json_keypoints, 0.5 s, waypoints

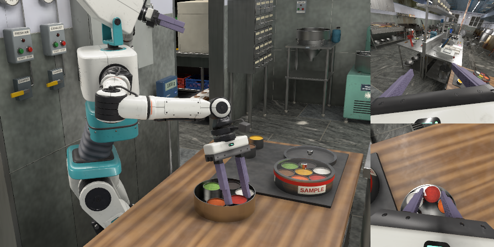R 311 -672 59, 10 -33 -94, -96 -29 0, 57. L 415 231 454, 87 -34 -35, -26 -93 27, 128. Base. Camera -122 -1672 637, 26 91 -31, 96 -28 -3
{"right": {"points": [299.3, -631.9, 171.7, 347.7, -660.4, 59.0, 274.4, -682.8, 59.2]}, "left": {"points": [310.5, 272.3, 495.6, 395.8, 162.4, 473.3, 434.2, 299.7, 433.8]}, "base": [0.0, 0.0, 0.000]}

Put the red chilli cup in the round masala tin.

{"right": {"points": [299.4, -631.8, 171.7, 354.9, -658.2, 58.9, 267.2, -684.9, 59.2]}, "left": {"points": [310.4, 272.4, 495.6, 395.7, 162.5, 473.3, 434.1, 299.9, 433.8]}}
